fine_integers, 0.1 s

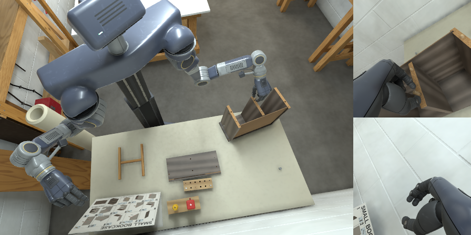R 297 -411 1335, 52 -1 -86, 82 27 50, 30, tips 15 24 124, 23 69 125, 6 69 126, -10 40 66, -21 39 59. L 340 531 1074, 1 -1 -100, -98 22 -1, 6, tips 15 -31 125, 15 -62 126, 7 -43 74, -10 -40 66, -22 -40 58. Base. Camera 536 -85 2031, -36 18 -91, 59 80 -8
29664,-41068,133472,16113,21285,4419,2966,1512,2447,12436,2340,6917,12536,623,6910,12554,-988,3981,6567,-2130,3881,5948,34028,53106,107427,-19660,24487,-136,624,1493,-3135,12457,1543,-6238,12557,653,-4280,7361,-965,-4025,6567,-2171,-3986,5828,0,0,0

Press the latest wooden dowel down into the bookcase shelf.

29663,-41076,133468,16120,21285,4440,3007,1510,2457,12436,2338,6922,12534,620,6915,12551,-991,3985,6582,-2105,3896,5865,34040,53196,108381,-19659,24490,-144,645,1477,-3116,12459,1529,-6222,12551,652,-4376,7409,-966,-4008,6530,-2172,-3919,5888,-5,-11,-2
